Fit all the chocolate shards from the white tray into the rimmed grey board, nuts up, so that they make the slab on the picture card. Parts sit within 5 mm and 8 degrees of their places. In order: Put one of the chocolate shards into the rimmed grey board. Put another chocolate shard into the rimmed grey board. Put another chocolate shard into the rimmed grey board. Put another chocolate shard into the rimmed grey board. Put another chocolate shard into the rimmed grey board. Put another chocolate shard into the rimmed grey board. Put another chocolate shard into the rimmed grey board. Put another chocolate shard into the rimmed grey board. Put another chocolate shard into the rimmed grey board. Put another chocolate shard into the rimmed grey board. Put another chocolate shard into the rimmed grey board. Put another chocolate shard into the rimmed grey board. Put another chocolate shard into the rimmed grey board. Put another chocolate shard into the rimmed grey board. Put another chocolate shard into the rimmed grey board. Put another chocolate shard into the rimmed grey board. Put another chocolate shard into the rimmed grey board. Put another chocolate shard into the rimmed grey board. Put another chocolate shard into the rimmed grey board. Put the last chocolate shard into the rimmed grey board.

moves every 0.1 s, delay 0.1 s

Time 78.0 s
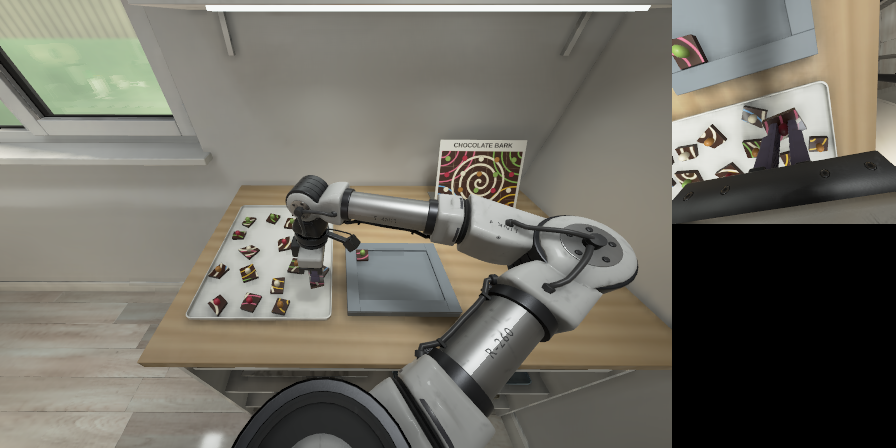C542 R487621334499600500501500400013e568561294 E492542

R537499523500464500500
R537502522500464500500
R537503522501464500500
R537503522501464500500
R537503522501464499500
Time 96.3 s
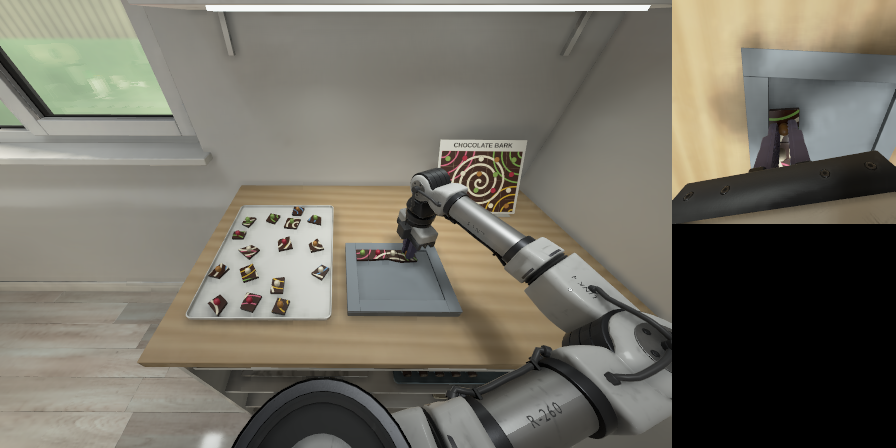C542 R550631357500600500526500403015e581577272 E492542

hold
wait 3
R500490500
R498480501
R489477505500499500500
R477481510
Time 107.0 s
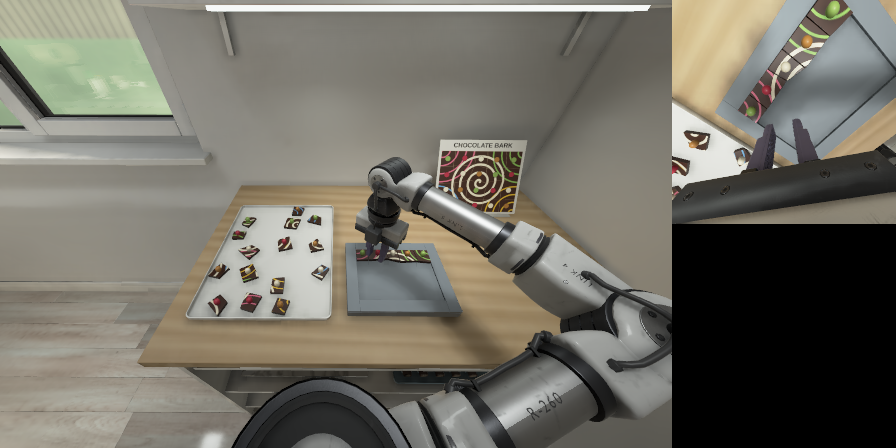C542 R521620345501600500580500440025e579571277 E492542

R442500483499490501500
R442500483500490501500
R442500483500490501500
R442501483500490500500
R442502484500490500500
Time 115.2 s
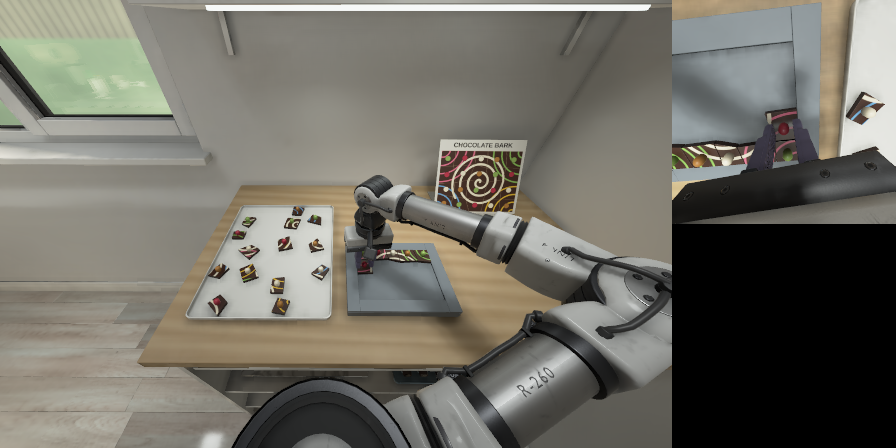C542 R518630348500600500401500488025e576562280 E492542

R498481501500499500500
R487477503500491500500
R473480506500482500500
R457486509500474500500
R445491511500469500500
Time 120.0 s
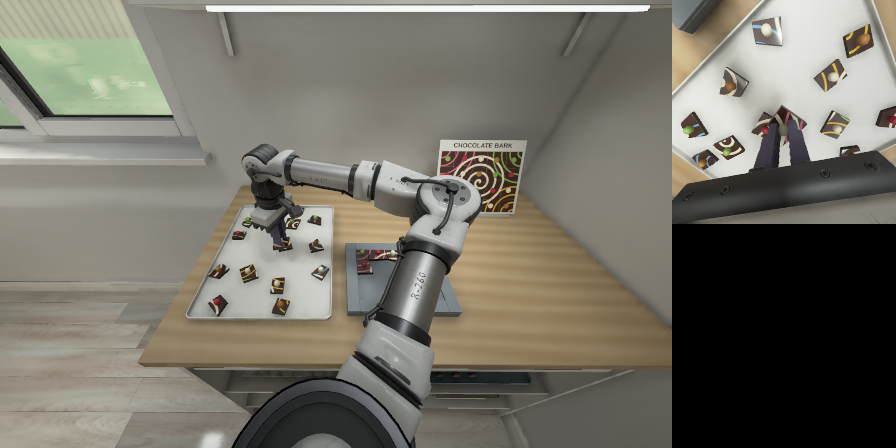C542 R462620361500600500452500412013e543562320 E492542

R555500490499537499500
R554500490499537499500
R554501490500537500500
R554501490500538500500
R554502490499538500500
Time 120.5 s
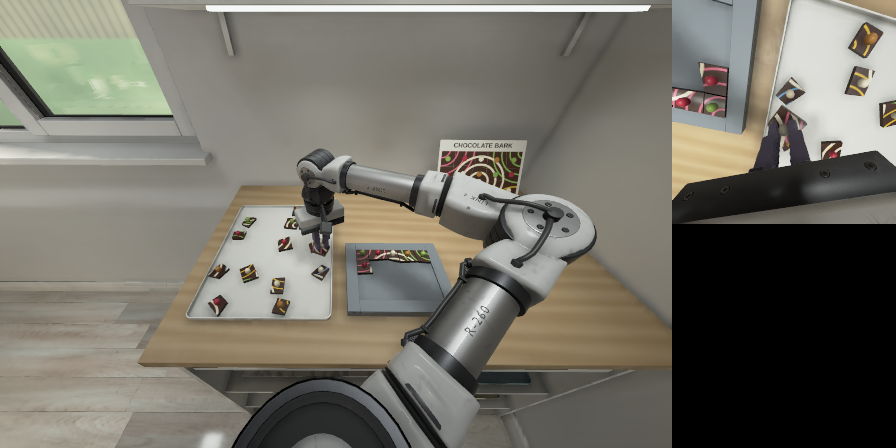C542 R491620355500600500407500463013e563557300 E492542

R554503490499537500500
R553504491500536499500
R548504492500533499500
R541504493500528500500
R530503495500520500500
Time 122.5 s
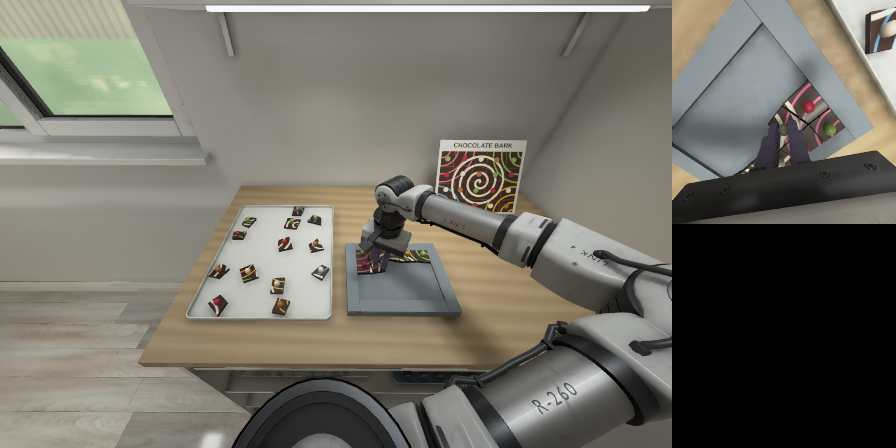C542 R529631348500600500413500549013e577557273 E492542

Re501504500
hold
hold
hold
hold
R500490500
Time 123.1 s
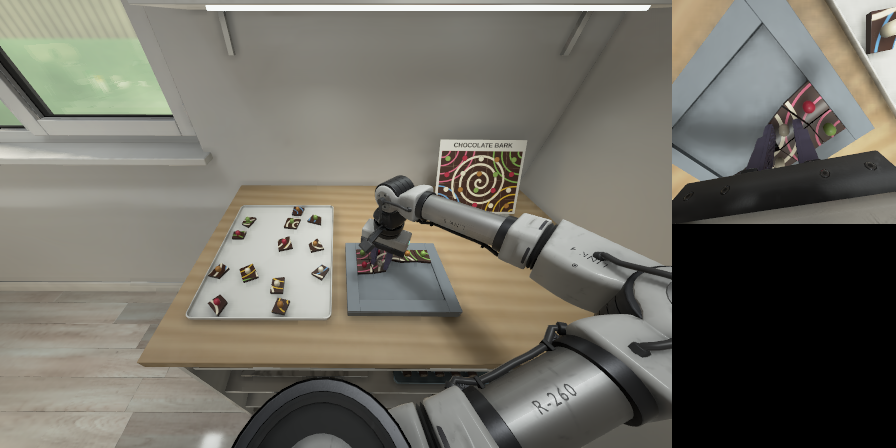C542 R529631348500600500413500549025e577558273 E492542

R498481501500499500500
R490478505500494500500
R479481510500488500500
R466486517500483500500
R457490521500479500500
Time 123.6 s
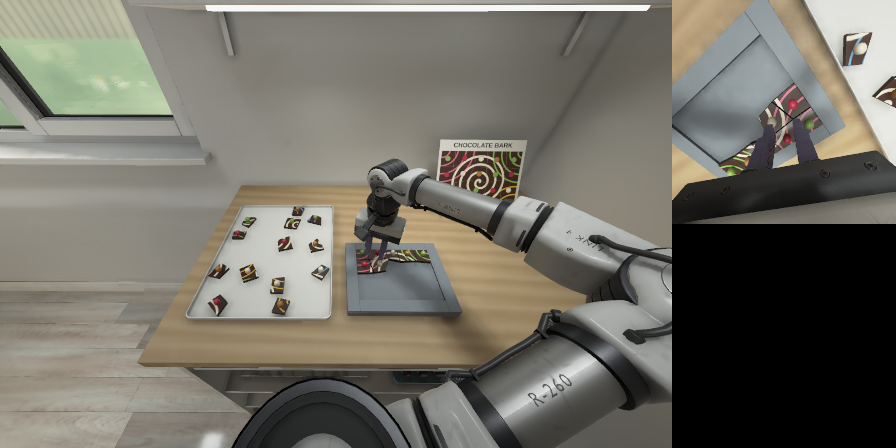C542 R522622351500600500408500539025e575555276 E492542

R453497523500477500500
R451503524500476500500
R450508524500476500500
R451510524500476500500
R457511521501479500500
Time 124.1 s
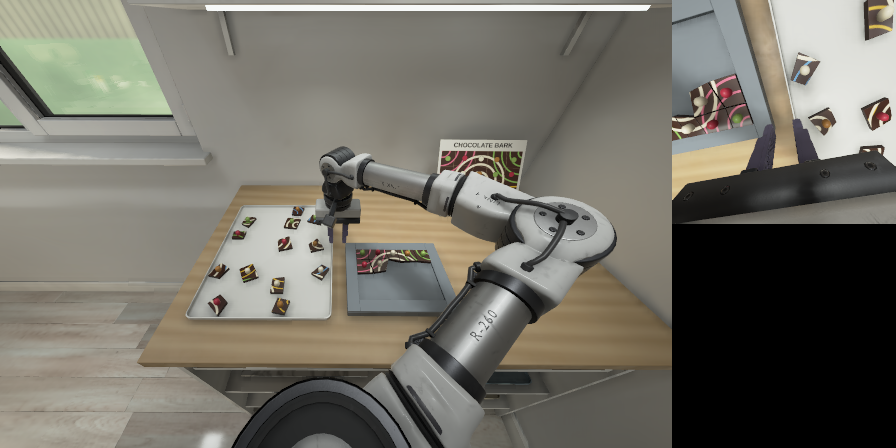C542 R497622364500600499400500496025e563557299 E492542

R464511518501482501500
R474508513501487501500
R484505508500492500500
R492503504500496500500
hold
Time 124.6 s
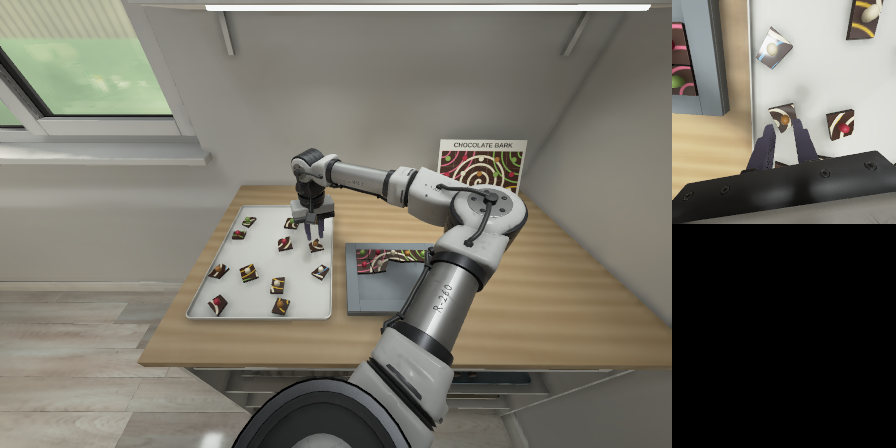C542 R482626371500600499404500471025e551561314 E492542

hold
hold
hold
R501508500
R501515499
R501517499
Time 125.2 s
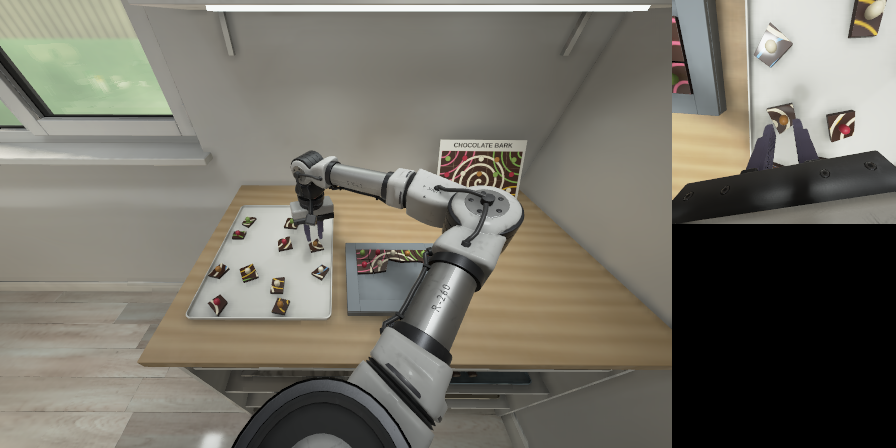C542 R482630371500600500404500471025e551563314 E492542

R500514500
R500510500
R500506500500500500484
R500504500
hold
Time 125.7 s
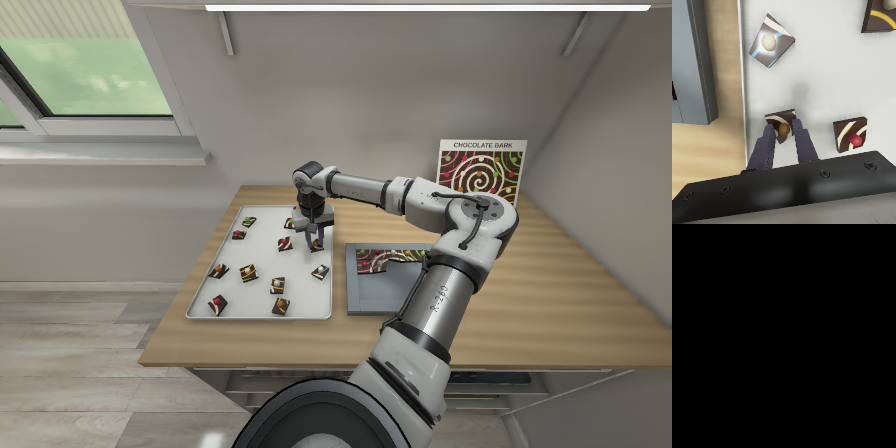C542 R482635371500600500404500471025e551565315 E492542

hold
hold
hold
R500500500501500500495
hold
R500500500500500500500
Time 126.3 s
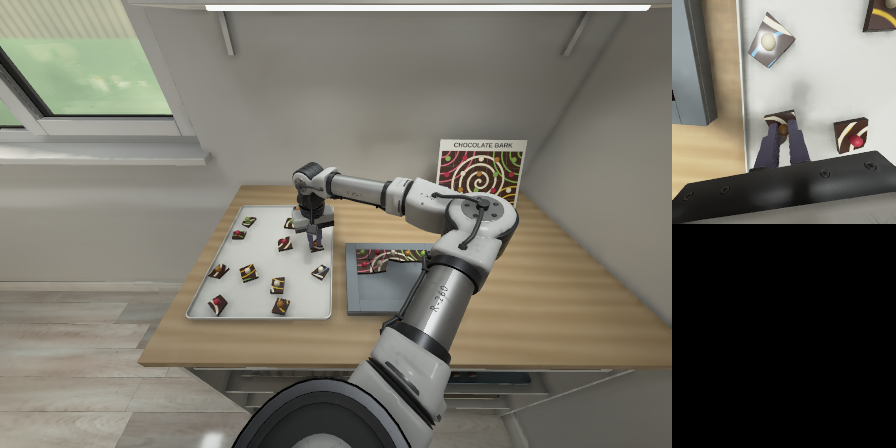C542 R482635371500600500404500471013e552565315 E492542

hold
R500498500
R500488500
R501477500500501500500
R506476498500508500500
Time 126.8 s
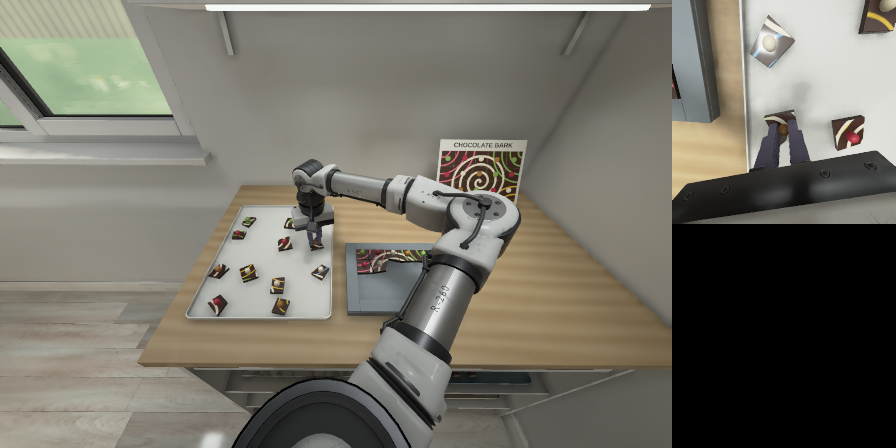C542 R482631371500600500404500471013e552564315 E492542

R512481496500517500500
R518482493500525500500
R523482490499530500500
R528486488499533500500
R531491488500534500500e520499477
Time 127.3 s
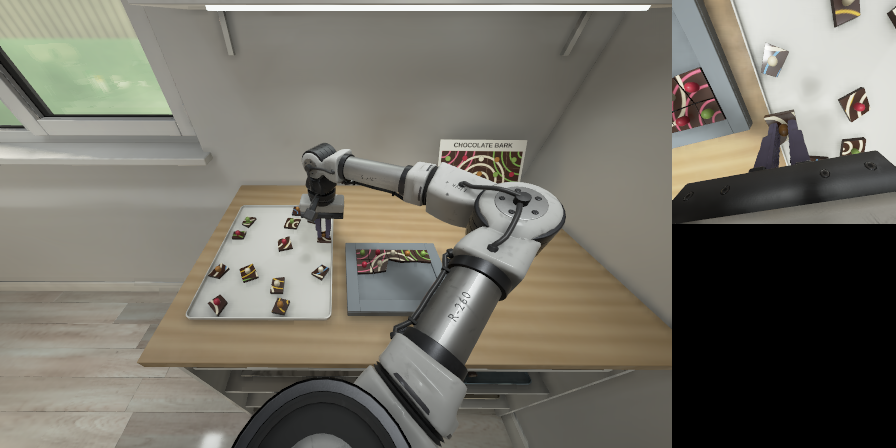C542 R491621368500600500401500511013e556556308 E492542

R532496487500535500500e523509477
R533500487499535500500e521505476
R533501487499534500500
R533502487500534500500
R533502487500534499500e516502473
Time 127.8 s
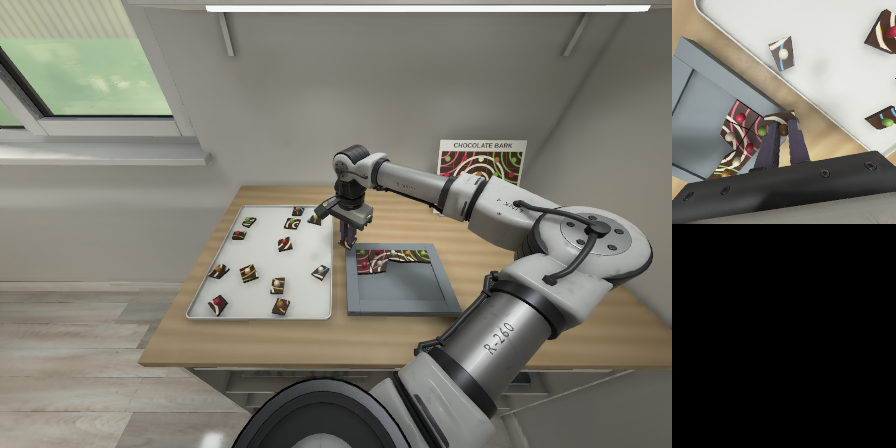C542 R508620361499600500427499568013e567556294 E492542

R533502487499534499500e517510475
R533503487499534500500e515506474
R533503487500535500500e512498472
R533502487500535500500
R532502487499533500500
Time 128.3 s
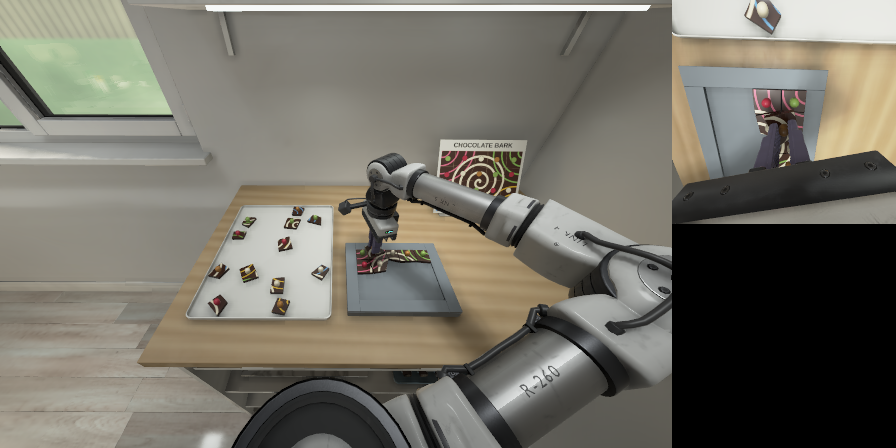C542 R528621353500600501489499599013e575556276 E492542

R529502488499530500500
R524502490500526500500
R518502493500519499500
R512502496500512499500
R506501499500506500500
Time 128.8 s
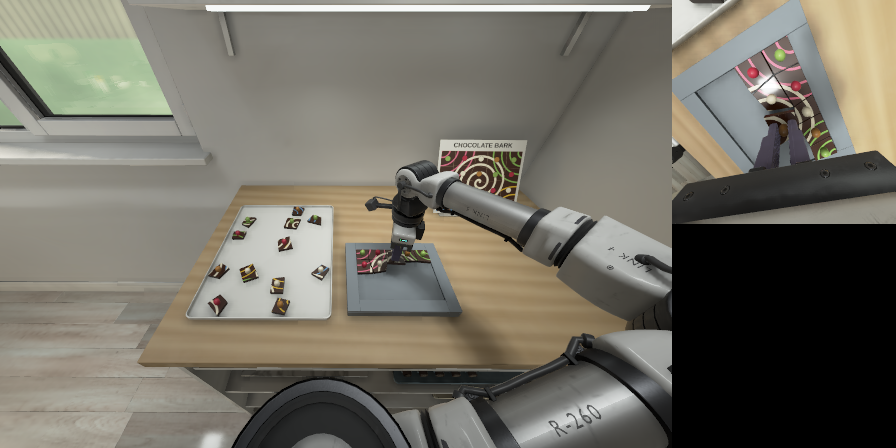C542 R539622348500600500529500596013e577554268 E492542

hold
hold
hold
R499507499
R499513499
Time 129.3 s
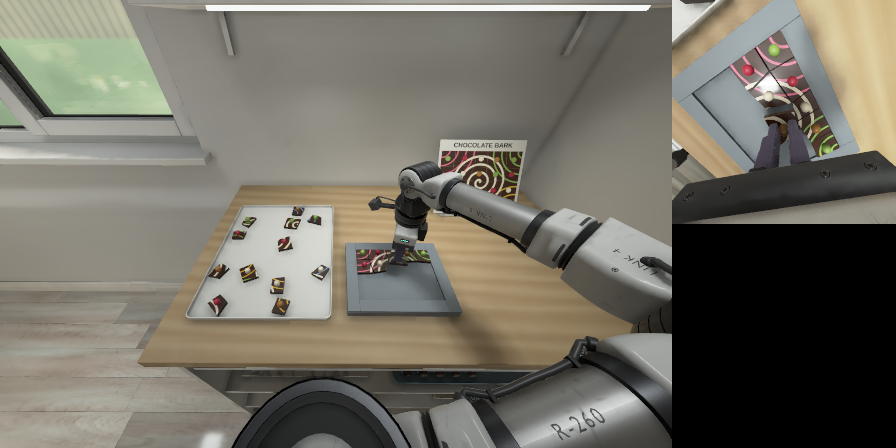C542 R540622348500600500532500595013e577554267 E492542

R499515500
R499512500
R499509500
R500507500
R500505500
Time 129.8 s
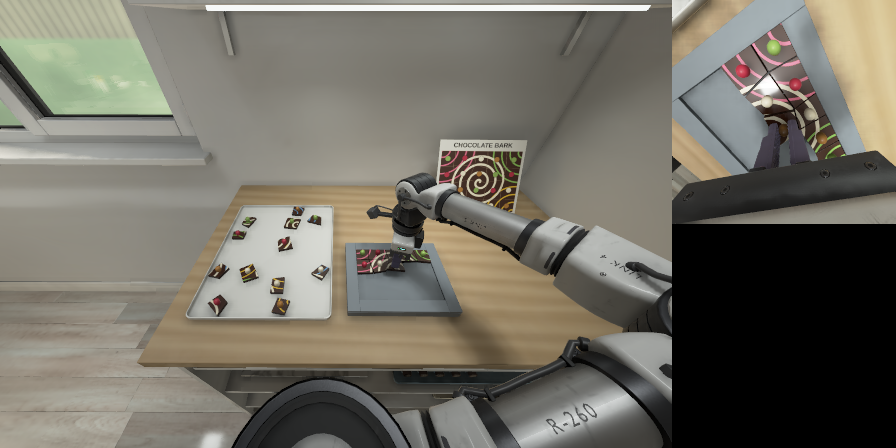C542 R539629348500600500532500595013e578556268 E492542

R500504500
hold
hold
R500500500500500500512
hold
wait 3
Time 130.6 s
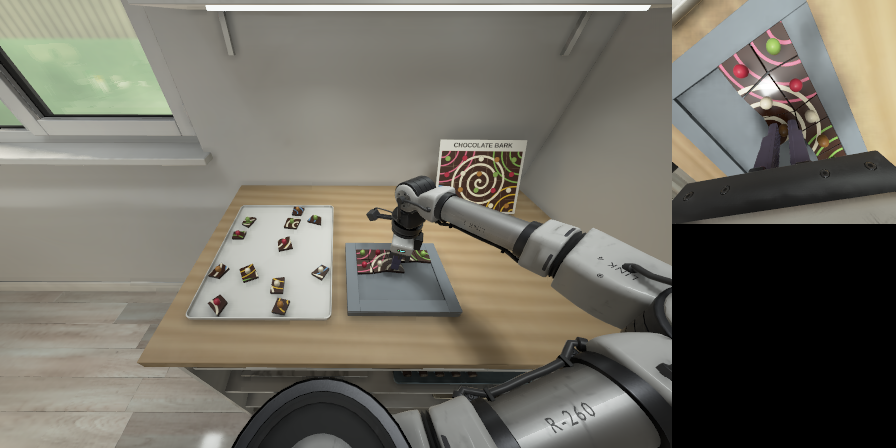C542 R539630348500600500532500595013e578557268 E492542

hold
hold
hold
R500491500
R498481501
R488477505
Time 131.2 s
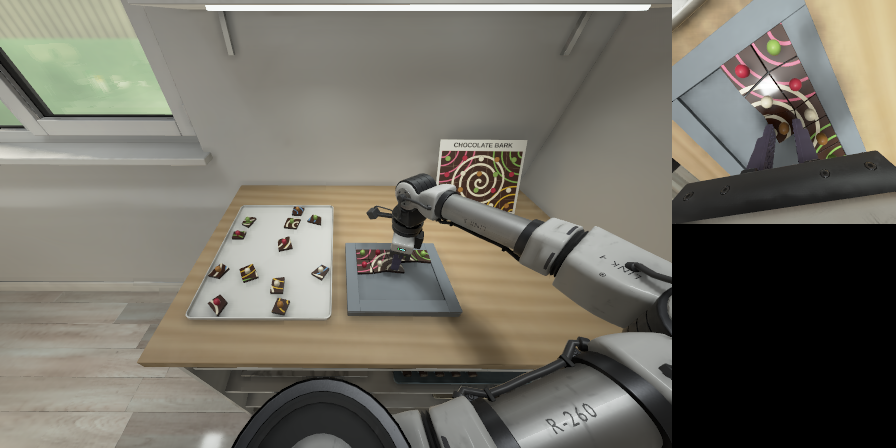C542 R539628348500600500532500595025e578556268 E492542

R475480511500499500500e496503519
R460486518500498500500e493511534
R450491522500498500500e486506544
R444495524
R441498525500499500500
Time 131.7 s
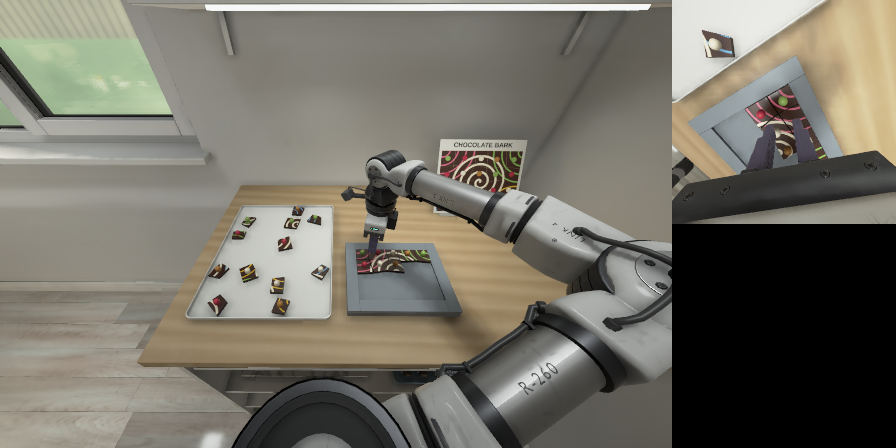C542 R521619356500600500529500596025e574556280 E492542

R441500526500498500500
R441500526
R441500526500498500500
R442500526
R442500526501498501500e457506540
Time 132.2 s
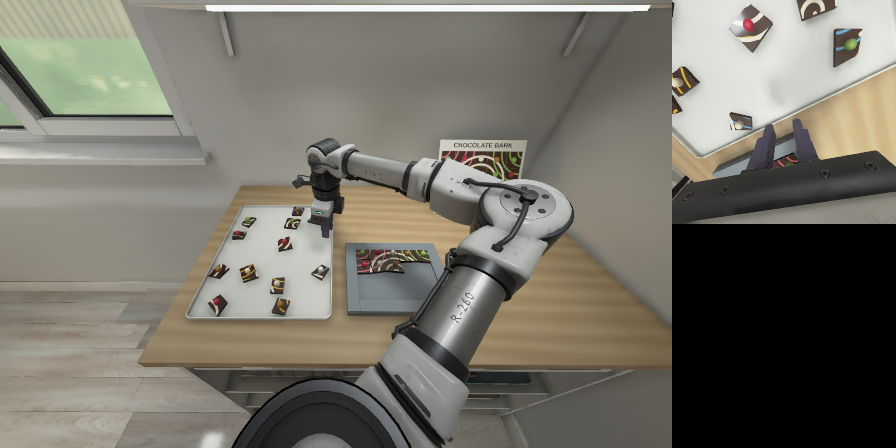C542 R489619370501600499527501596025e556555306 E492542

R441500526501498501500e455508537
R441501526e450508535
R441501526501499500500
R441502526501498500500
R442504527501498500500
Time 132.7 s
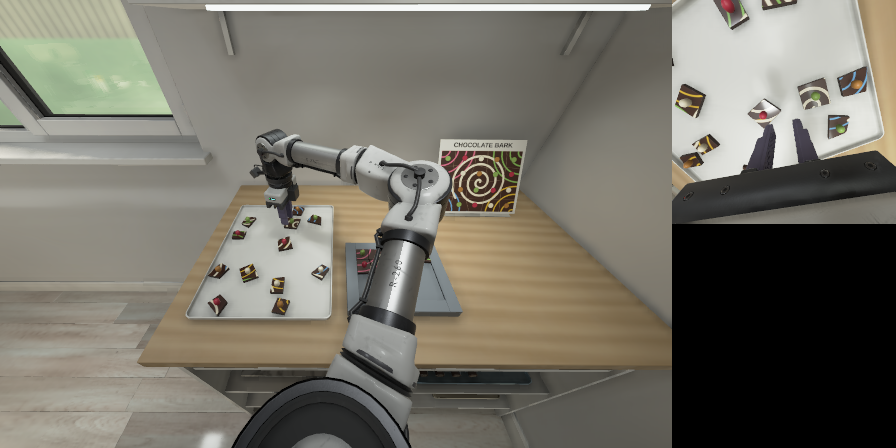C542 R457619384500600500524500597025e530558326 E492542

R442507527501498500500
R443510526
R449512523501498500500
R458512520
R470510515501499501500
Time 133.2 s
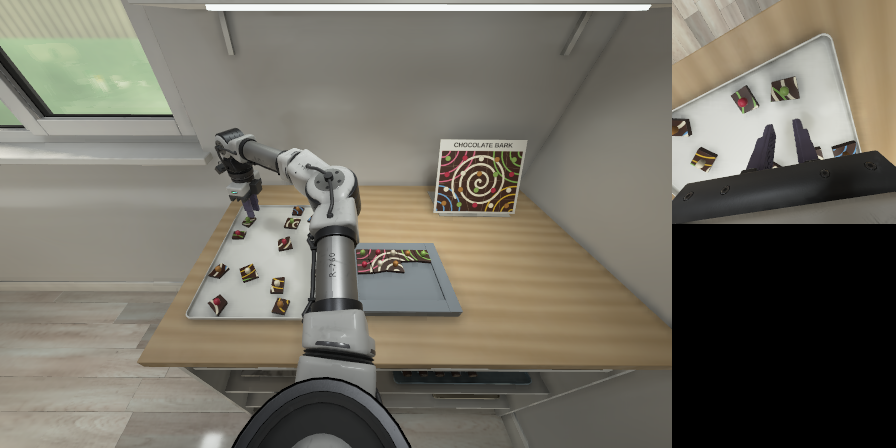C542 R428624397501600500521500598025e497565335 E492542

R481507510
R492503505
R498501502
hold
hold
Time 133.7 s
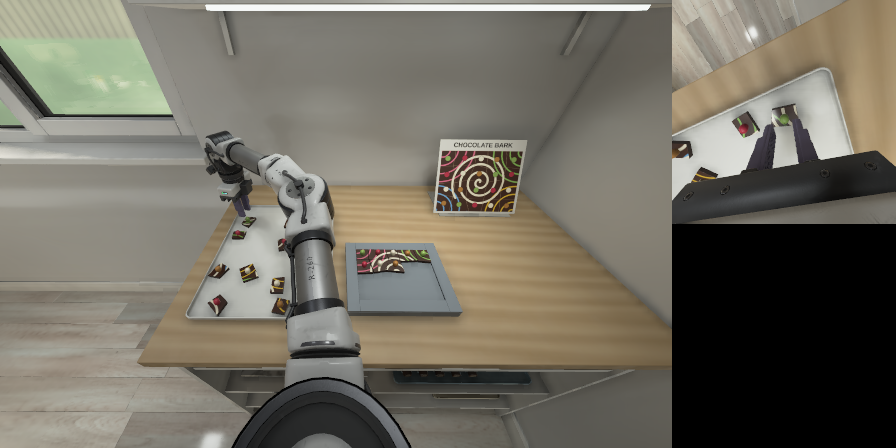C542 R421626400500600500520500598025e484569336 E492542

R501508501
R500516501
R500518501
R500514500
R500509499
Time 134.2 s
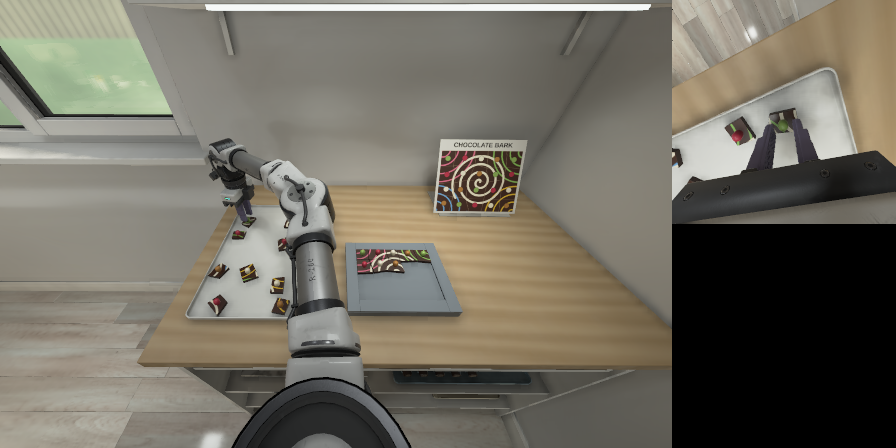C542 R421632401500600500520500598025e484572336 E492542

R500507500500500500484
R500505500
hold
hold
hold
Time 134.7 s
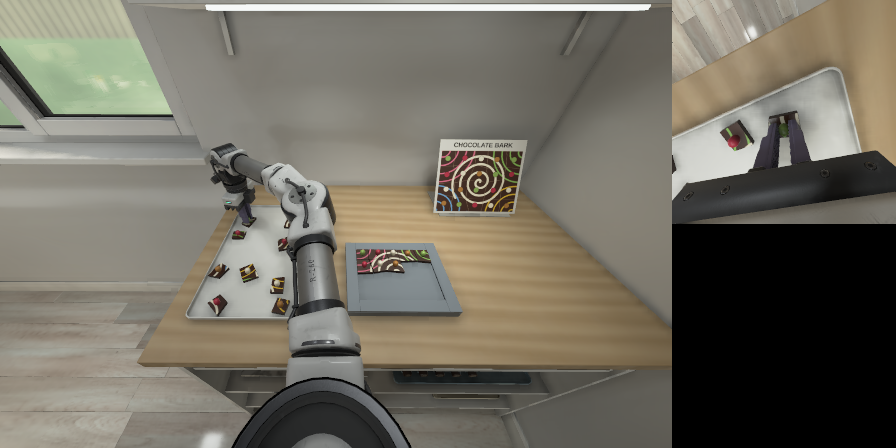C542 R421635401500600500520500598014e484573336 E492542

hold
R500500500500500500495
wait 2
R500487500
R502475499500499500500
R510470496500494500500
R522473491500488500500
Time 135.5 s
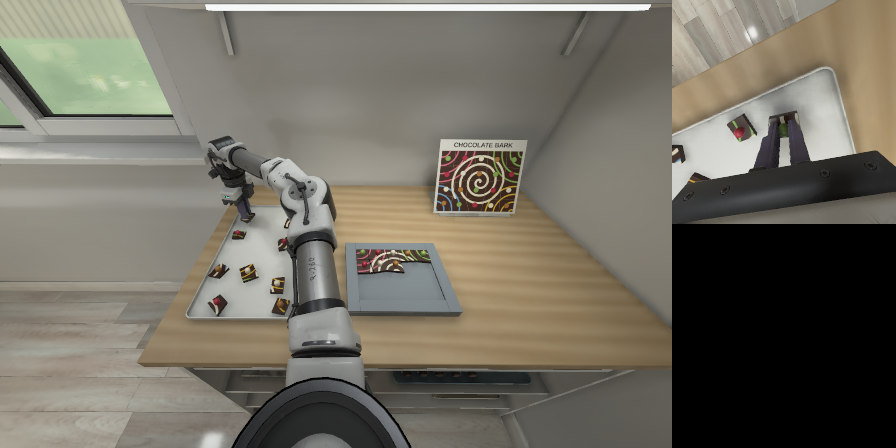C542 R422628400500600500519500598013e485571336 E492542

R536478486500482500500
R548483481499478500500
R555490478499476500500
R558496476499476500500
R559500476499475500500
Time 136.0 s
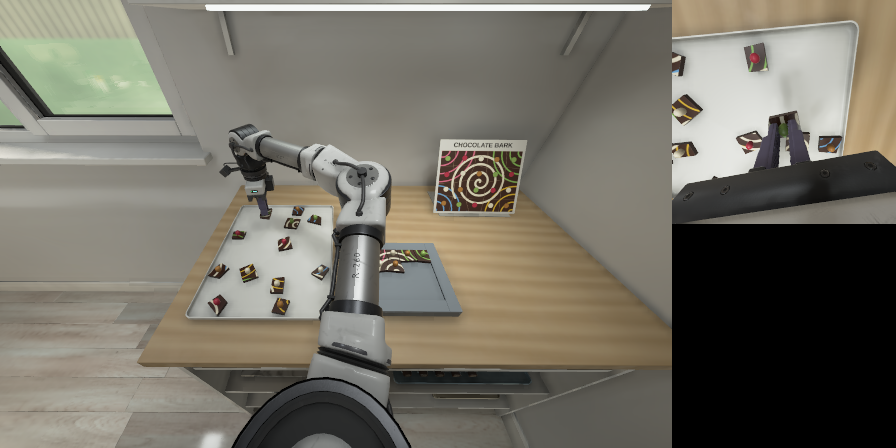C542 R444619391500600501482499598013e510562333 E492542

R560501475499475500500
R560500475499475500500
R559500476499475499500
R559500476499475499500
R559501476500475500500
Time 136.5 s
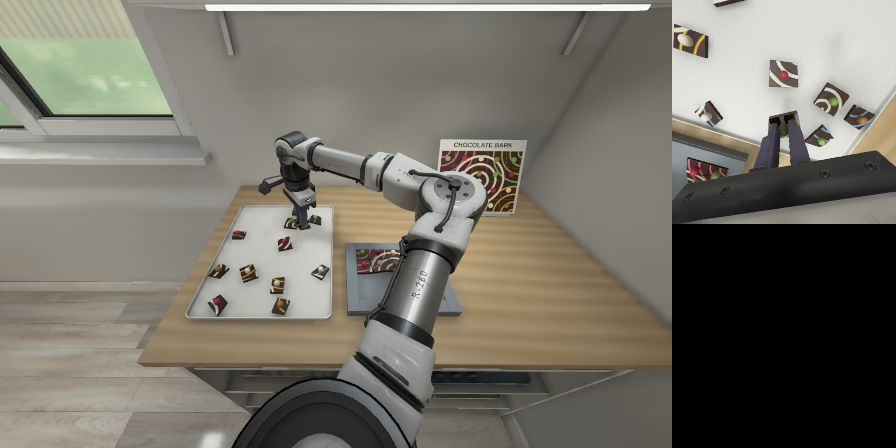C542 R475619378500600500440500580013e541560321 E492542

R560501476500476500500
R559500476499476500500
R559500477499475500500
R559500477500475500500
R559501476500476500500
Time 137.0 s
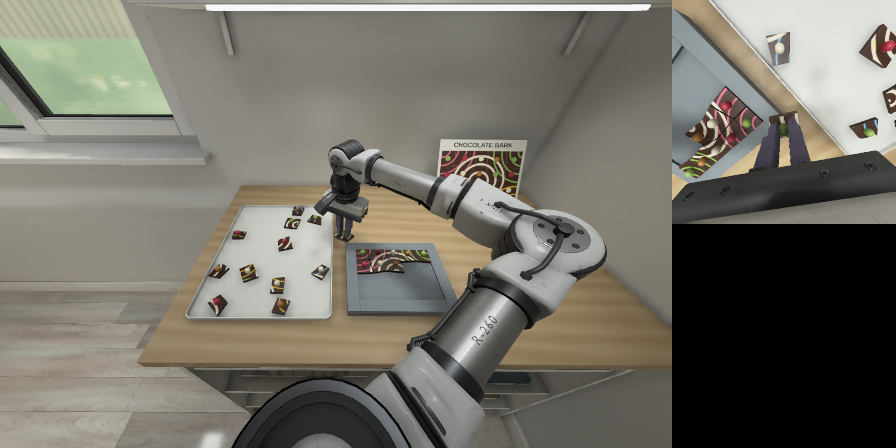C542 R507619365500600500411499546013e565562300 E492542

R558502476499476500500
R558503477499475499500
R557504478500475499500
R552505479500478500500
R544505482500482500500
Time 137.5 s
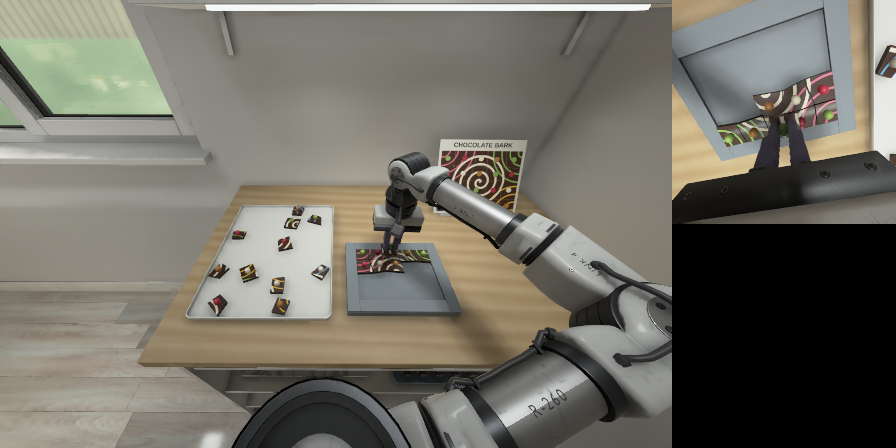C542 R538621353500600500400500503013e579567275 E492542

R531504488500487500500
R520502492500491500500
R510501496500495499500
hold
hold
